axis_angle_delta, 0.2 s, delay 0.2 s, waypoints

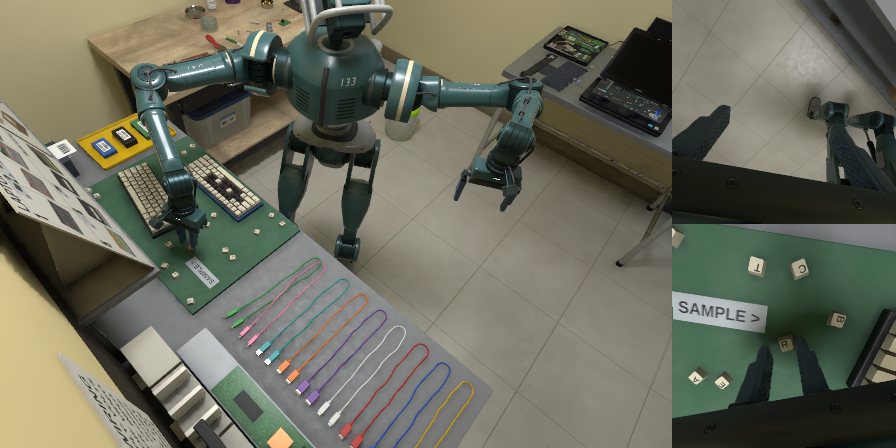R 528 -284 857, 17 -2 -99, -13 -99 0, 26. L 322 472 1069, 0 0 -100, 0 -100 0, 110. Base. Camera 1074 210 1825, -60 -8 -80, -24 97 8

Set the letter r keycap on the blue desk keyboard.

right position: 0.7 -0.1 -0.5; rotation: -0.18 -0.58 0.79 1.0
left position: 0.0 0.0 0.0
base: 0.0 0.0 0.0
